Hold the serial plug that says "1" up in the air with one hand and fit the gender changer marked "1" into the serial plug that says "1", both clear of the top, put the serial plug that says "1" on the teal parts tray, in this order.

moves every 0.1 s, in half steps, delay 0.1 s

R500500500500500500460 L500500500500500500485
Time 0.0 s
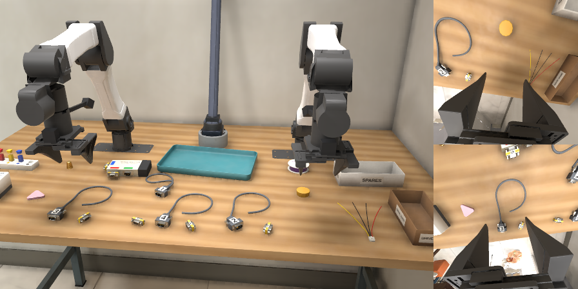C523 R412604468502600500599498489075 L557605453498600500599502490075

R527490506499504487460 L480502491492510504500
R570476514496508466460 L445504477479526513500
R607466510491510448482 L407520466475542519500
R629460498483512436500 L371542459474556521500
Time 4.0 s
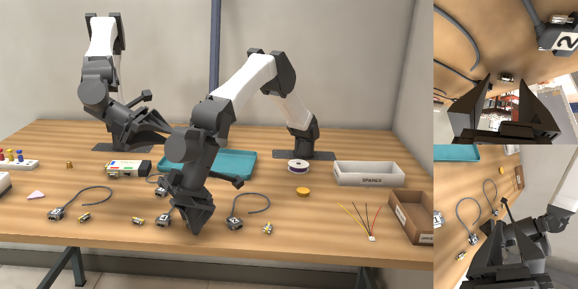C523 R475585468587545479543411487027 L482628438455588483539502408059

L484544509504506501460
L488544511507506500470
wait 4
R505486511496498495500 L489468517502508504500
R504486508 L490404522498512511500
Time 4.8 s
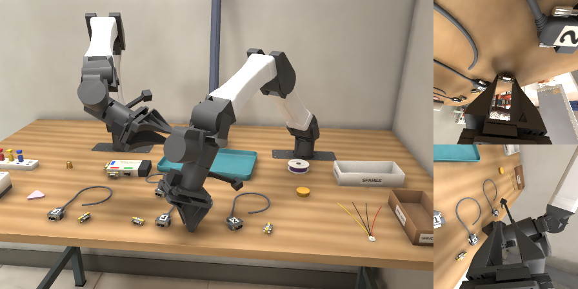C523 R475585468587545479543411487027 L481628437454587482538501408030

L499388538497520519500
R504486508 L508384556493532529500
L524378579488544543500
L542392603487552552500
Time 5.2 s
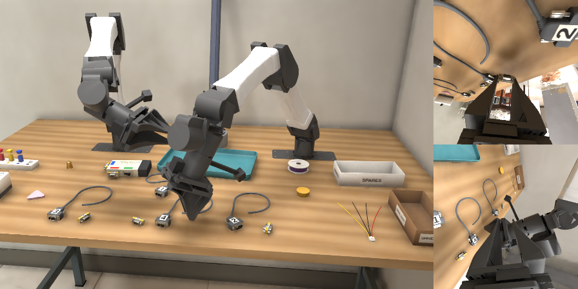C523 R475585467587545479543411487027 L483617444447583486530503405030

L550408604485556558500
L552412598481556560500
R506484506495496497500 L544412578477550559500
R511486502493494496500 L532408563476544554500
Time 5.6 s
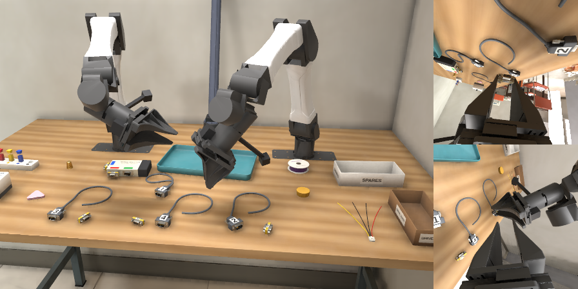C523 R475585467587545479543411487027 L495608460429570497509506401030

R532500500495482497500 L514414551480534544500
R555516501497470498500 L491426545488526533500
R573530503499464497500 L460438531492520526500
R575542510506464499500 L439450519495516521500
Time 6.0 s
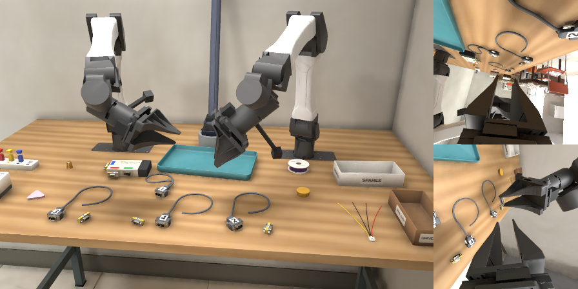C523 R480586466588544484543410493027 L496598466419558502497500400030

R554538517 L441462509
L451464501
R513502506502490497500
R506494502 L477478487496502509500
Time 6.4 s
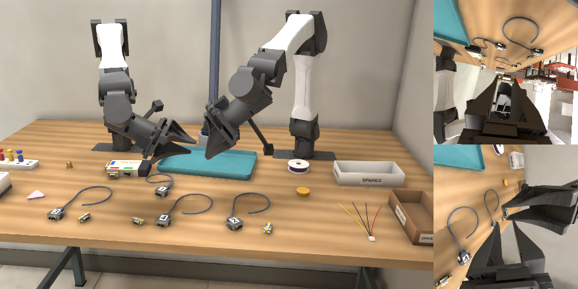C523 R486592468589545494545411494027 L491595468417555505493499400030

L482484490
hold
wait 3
R529522503506498492500
R553544504508500488500
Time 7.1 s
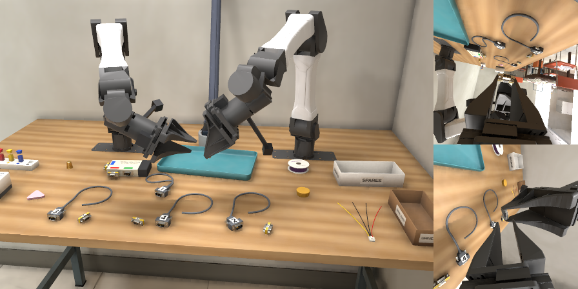C523 R486591468589545494544410495027 L491595468417555505493499400030

R568560507507500490500
R567566512509500497500
R549550502
hold
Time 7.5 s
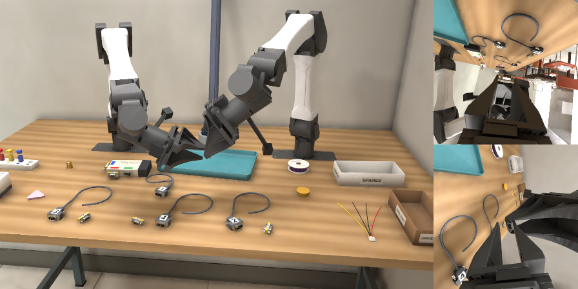C523 R495597471591542497542409493027 L491595468417555505493499400030

hold
hold
hold
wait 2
R506524494501504503473
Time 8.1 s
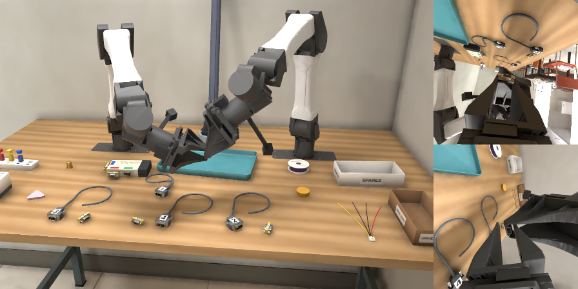C523 R496597470591541496541409493027 L491595468416555505493498400030

hold
hold
hold
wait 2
R502522497502502504500 L487488494498502506530
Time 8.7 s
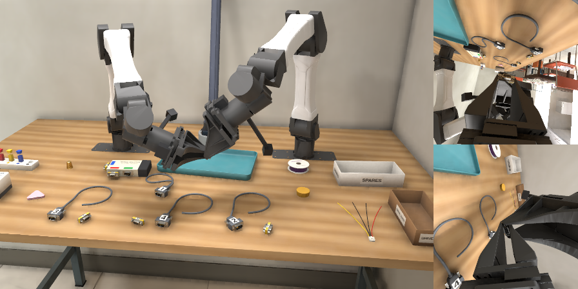C523 R496597470591540496540409494012 L491595468417555505493499400030

R503516499 L491492496499502504500
R502514508503498502500 L495498504499506504500
R494506515503496502500 L503504509501508503500
R472474517498492499500 L534514506503500499500
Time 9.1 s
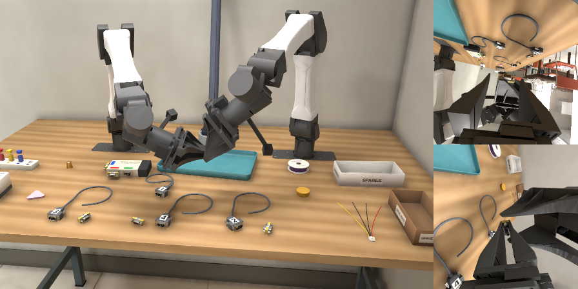C523 R496597470591540496540409494012 L491595468417555505493499400060

R444440515495492497500 L565524500506486494500
R415418501492496494500 L567532487508464488500
R392400478488502492500 L546528475508446481500
R381410458491508492500 L495528475510434475500
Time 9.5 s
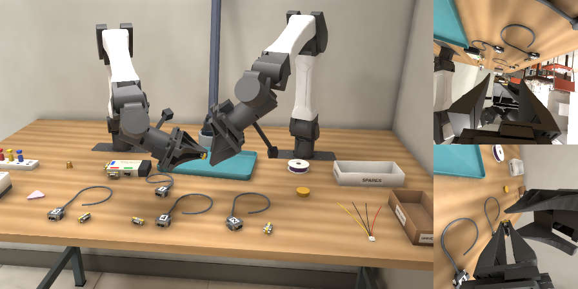C523 R489595470591542497541409493012 L498600467418558502500503400060

R380436453497508493500 L452528475510424471500
R382454457503510495500 L417522483513420473500
R385466456508510496500 L401516489515414474500
R389476457511512495500 L404520488517410471500
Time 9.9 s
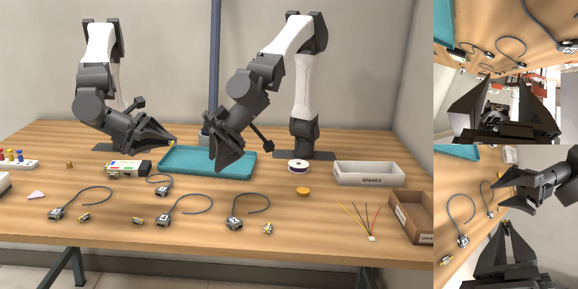C523 R471584460591540487539408496012 L492604469429569487525508404060

R396482461512512493500 L415522491518406466500
R410486468512510493500 L423530503520408463500
R429490473509508494500 L434544518524412461500
R454494486 L443556527525418459500
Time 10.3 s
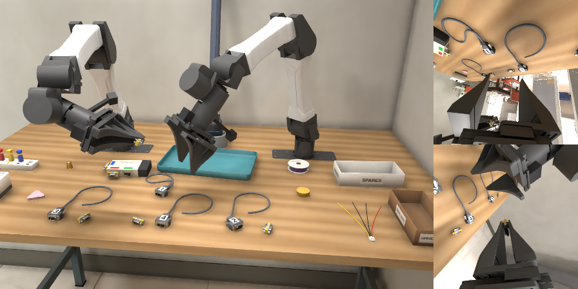C523 R455581452589540480539408491012 L474605470445578471557510418060

L451562530521426461500
L462566527519438465500
R499500502504498493500 L478572526514450468500
L508582527514462468500
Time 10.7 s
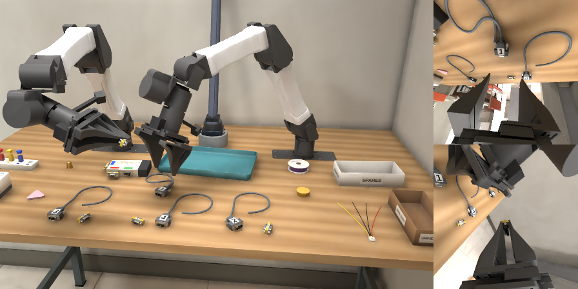C523 R451581451589540479538408488012 L462612474464587466578508438060

L533588527514474466500
L540574520510482471500
L531550511
hold
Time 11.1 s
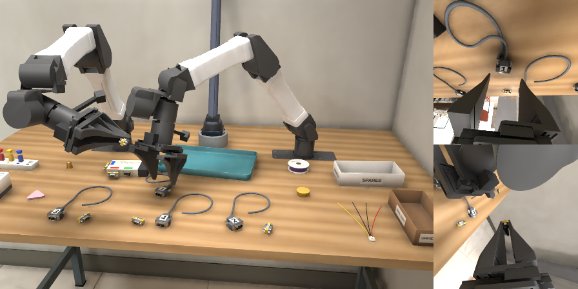C523 R451581451589540479538408488012 L464622477478592469585502447060

hold
hold
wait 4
L489538505503500499500
L469554506504502508500
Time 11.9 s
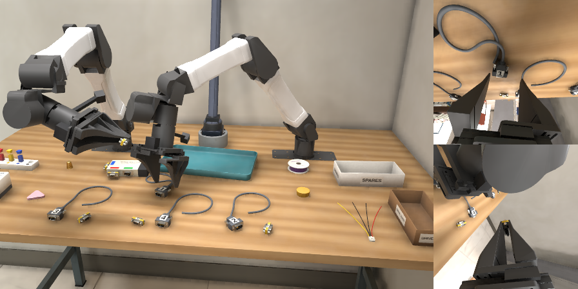C523 R451581451589540479538408488012 L464622477479592468586501449060

L464562507503504509500
L466566508
L475556512
hold
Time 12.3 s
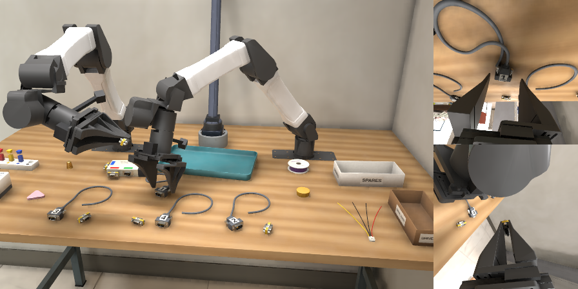C523 R451581451589540479538408488012 L461627477476592468585504448060

hold
hold
hold
hold
hold
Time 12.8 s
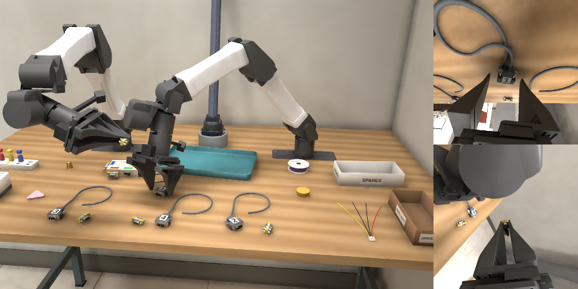C523 R451581451589540479538408488012 L460627476475591467585505448060

L494530513506502499460
L494530513506502499460
L494530513506502499460
L494530513506502499463
hold
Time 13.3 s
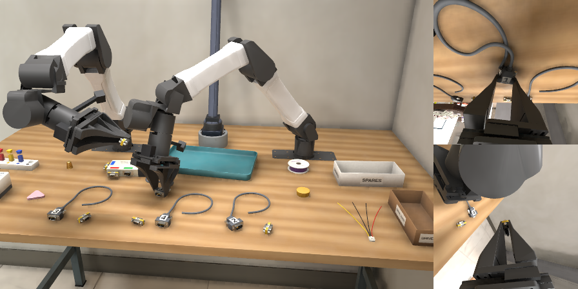C523 R451581451589540479538408488012 L460627476475591467585505448032

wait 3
R499498497501500496500 L498460511502506504500
R499496497499500497500 L505400511500512507500
L521388512499526509500
L535386512495542514500
L545388501487560527500
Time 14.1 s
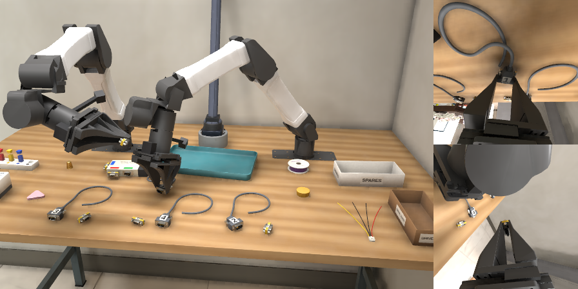C523 R451580451589540479538408488012 L462620477472591469582505443032

R498498499 L559410491479576534500
R499504497501502498500 L569434479474586538500
R506512499 L568444474471594543500
R528520512499502502500 L566440477469600546500
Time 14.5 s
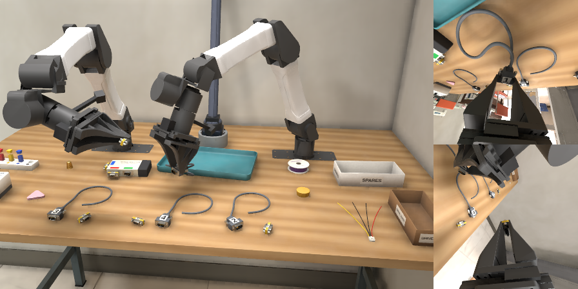C523 R451581451589540479538408488012 L476611476454585475560509421032

R557526526495500504500 L570432482468602548500
R589522543493494507500 L576430488469600546500
R615508551484488509500 L583436491471594543500
R628502550481486507500 L582436483471582539500
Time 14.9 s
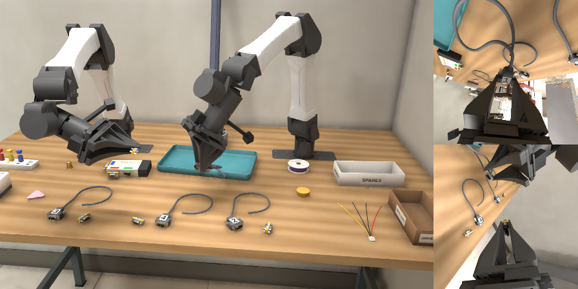C523 R461588458590541484539409485012 L490604471433574487525507404032

R626510546484488506500 L572438476472566534500
R621518543489490505500 L553454478480550525500
R615522537491492503500 L525464488490536518500
R602514531492492502500 L484464506498530513500
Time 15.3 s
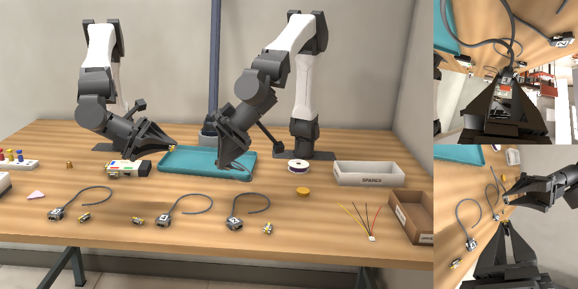C523 R480591467590542493542410492012 L501600465424565496504499400032

R584500523490496500500 L451464520504524512500
R555488508488500499500 L448478527
L461492529509514504500
hold
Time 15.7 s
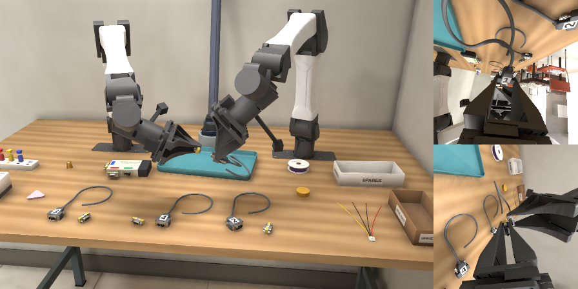C523 R490593471591542497542409495012 L496596467421562502495497400032

hold
R501486498493504500500
R500488500
hold
hold
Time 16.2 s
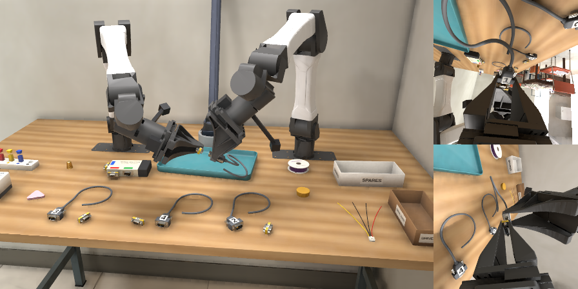C523 R491593470591542495542409495012 L496596468422562503494498400032

hold
R504490498 L484488499501502506500
R508490496494504501500 L477482494499502509500
R508492496 L475480495498504511500
R509492497 L472480495
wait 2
R507492500494502501500
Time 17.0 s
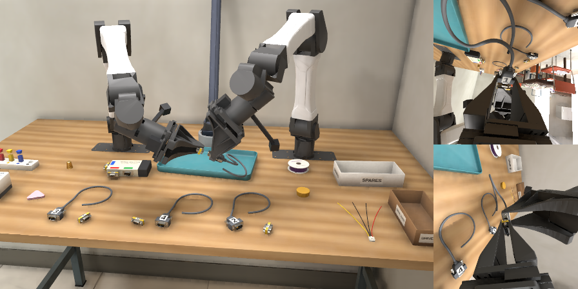C523 R491593470590542495542409495012 L495595468421561504493498400032

hold
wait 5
R504490508497498498500 L479482488496502509500
R503486514498496496500 L477478484492502512500
R503480509494496494500 L472474484493504514500
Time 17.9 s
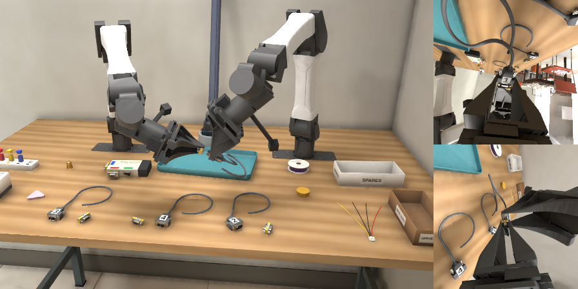C523 R492593470590542495542409495012 L494595468421561504493497400032

R507476504493496493500 L468472486493506517500
R509474501491498492500 L471472490496506517500
L472472491
hold
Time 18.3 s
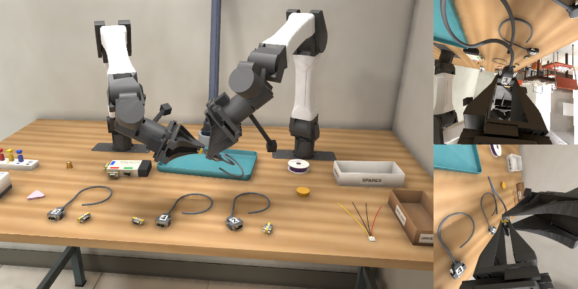C523 R492593469591542494541409496012 L493594467419558504492496400032

L477476492497504512500
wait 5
R508496506497498498500 L465454495491510520500
R512508508499498502500 L453434495484514528500
R514512515503496502500 L452430485478514529500
R515510525507492500500 L456428473472510527500
R516508537513488499500 L458426455465506527500
R520506549518486498500 L459420436458504527500
R520504559522482496500 L462416424453500526500
R521504565525482495500 L462412417448500527500
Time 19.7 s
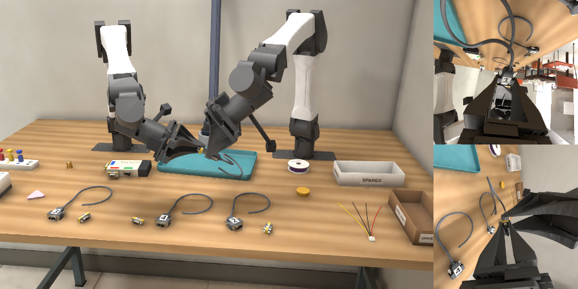C523 R492593470591541495541409496012 L492593466418557503492494401032

R522506568527480496500 L458406416447500529500
R522508568 L450398420444504532500
R526514566526480498500 L434378429443510541500
R530524563523482501500 L417354444441520552500
R535534555518484505500 L399328468440532563500
R541546547513486509500 L382302495441546576500
R545556537508488510500 L372280522443558587500
R546562529503492514500 L362262547445570596500
R549566528 L360250557442576601500
R549570528503492517500 L362244561441576602500
R546568529 L366250559441574598500
R544566527504492515500 L370258557442572596500
L371258555443570594500
R543562526 L376268551446568591500
R533548520502494511500 L397316532456552572500
R521532512502496508500 L426370510469534549500
R509516504501498503500 L460426499482518527500
R498502499499500502500 L486470493493504507500
R497500498500502500500 L494482491496500502500
R497498498 L497486491496500502500
L496486492496500502500
hold
L494484491496500502500
L493484493
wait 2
R495490497497500498500 L514506493501494491500
R490482493498502496500 L532528492507488483500
R488478492496502495500 L542538495508486477500
R487474494 L547546498511484473500
L549546499512486472500
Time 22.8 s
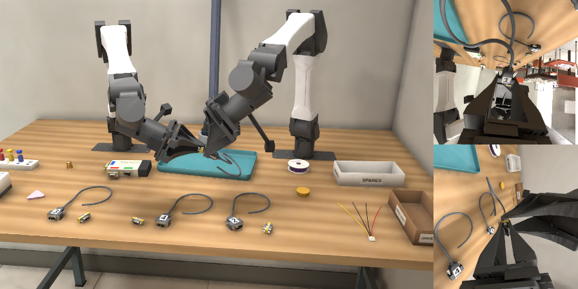C523 R492592469591541494541409497012 L492593467418557504491495401032

R489476495 L543542500511486476500
R497486498497500498500 L520516499505494489500
R503494499498500499500 L497492498499500502500
R504496501 L491486499497502505500
hold
R503496499
L495488497
R501496498498500499524
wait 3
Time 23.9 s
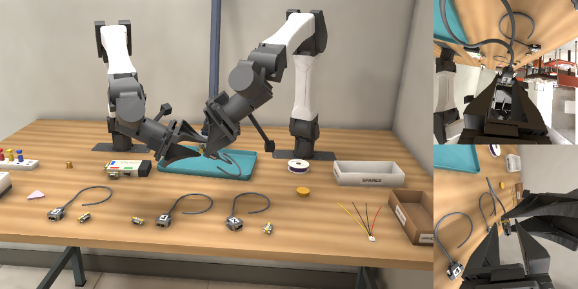C523 R492592469591541494541409497036 L492593467418557504491495401032

R500496500
R498496506498498499500 L500494500497502501500
R493490510500496500500 L509500504498500496500
R477470513497494498500 L535512512498492484500
R458450515495494497500 L556526524499484473500
R444438511492496494500 L552538559501482462500
R438434506491498492500 L533542597503484453500
R446446512494498491500 L508542624505486450500
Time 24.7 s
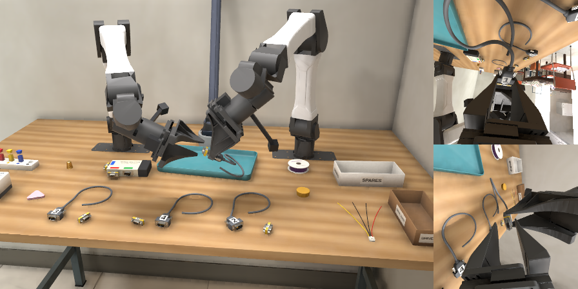C523 R487592470590542495542409495036 L496596470423564500495495400032

R461466522500496493500 L492544637504490447500
R470480526504496493500 L495556632504488445500
R477484523 L501568624503486442500
R480484518502498494500 L494568612499488448500
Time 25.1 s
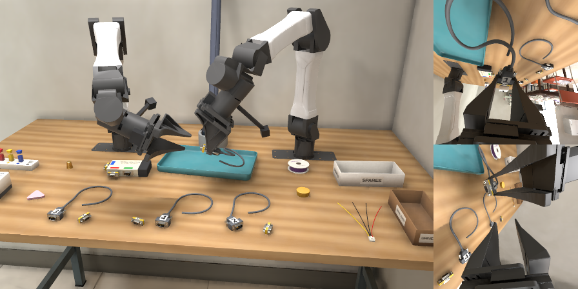C523 R481589470591541495541409495036 L491602491438578504491498400032

L485570601496492459500
L485590579495494468500
L491608557497494476500
L497612529
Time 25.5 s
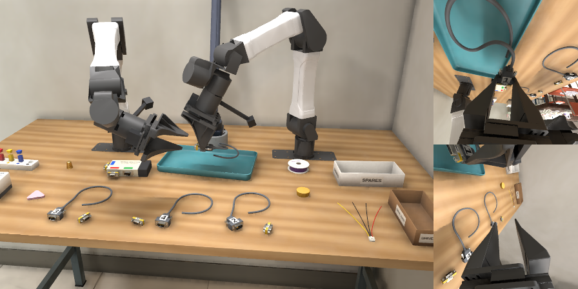C523 R480589471592540495540408495036 L487610508452588505487498401032

L497600508496492492500
L492576494
L486554488
L485538490
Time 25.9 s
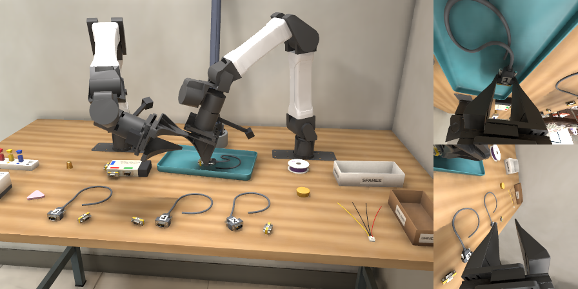C523 R480589471592540495540408495036 L488624512459591505489500401032

L490532491
L493526493
hold
hold
